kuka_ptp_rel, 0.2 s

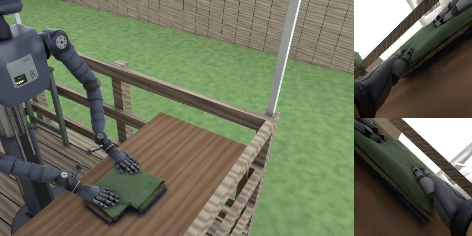R joints 11 10 -48 62 -62 -20 90, 512 -40 -15, 39 12 -91, 88 26 40, 31, tips 56 103 75, 27 144 96, 4 154 101, -18 144 98, -40 122 85. L joints 7 29 -56 75 -61 -32 107, 468 169 -15, 40 -5 -91, -91 11 -40, 30, tips 56 -104 75, 27 -144 96, 4 -154 101, -18 -144 98, -40 -124 84. Torso joints 879. Base. Camera 1322 -720 1224, -42 69 -59, 85 53 2

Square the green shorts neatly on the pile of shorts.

R: PTP_REL {A1 0.09, A2 0.81, A3 -0.75, A4 1.73, A5 2.81, A6 -0.95, A7 -2.08}
R: GRIP(14.9)
R: SET_middle({middle_x -0.2, middle_y -1.2, middle_z 0.5})
L: PTP_REL {A1 -0.02, A2 0.41, A3 -0.09, A4 1.15, A5 1.25, A6 -0.48, A7 -1.22}
L: GRIP(14.8)
